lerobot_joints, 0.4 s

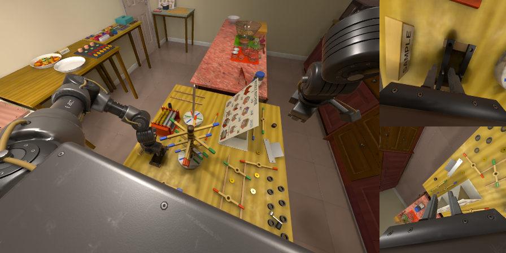R joints 129 16 -124 117 -74 0 117, 547 -222 419, 41 -29 -86, -81 32 -49, 26. L joints 72 50 -124 113 -48 -28 -31, 342 346 32, 0 0 -100, 6 -100 0, 28. Torso joints 933. Base. Head 22 54. Camera 118 28 760, 55 22 -81, 37 -93 0
{"right_j1.pos": 128.6, "right_j2.pos": 15.8, "right_j3.pos": -123.7, "right_j4.pos": 116.9, "right_j5.pos": -74.3, "right_j6.pos": 0.3, "right_j7.pos": 116.5, "right_grip.pos": 23, "left_j1.pos": 71.8, "left_j2.pos": 50.5, "left_j3.pos": -123.9, "left_j4.pos": 113.4, "left_j5.pos": -47.7, "left_j6.pos": -28.2, "left_j7.pos": -31.3, "left_grip.pos": 25, "t1.pos": 933.4, "forward.pos": 0.0, "left.pos": 0.0, "turn_left.pos": 0.0, "pan.pos": 22.0, "tilt.pos": 54.0}

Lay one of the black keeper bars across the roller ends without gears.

{"right_j1.pos": 128.6, "right_j2.pos": 15.8, "right_j3.pos": -123.6, "right_j4.pos": 116.9, "right_j5.pos": -74.3, "right_j6.pos": 0.3, "right_j7.pos": 116.6, "right_grip.pos": 23, "left_j1.pos": 71.7, "left_j2.pos": 50.6, "left_j3.pos": -123.9, "left_j4.pos": 113.3, "left_j5.pos": -47.4, "left_j6.pos": -28.3, "left_j7.pos": -32.1, "left_grip.pos": 0, "t1.pos": 933.4, "forward.pos": 0.0, "left.pos": 0.0, "turn_left.pos": 0.0, "pan.pos": 21.9, "tilt.pos": 54.0}
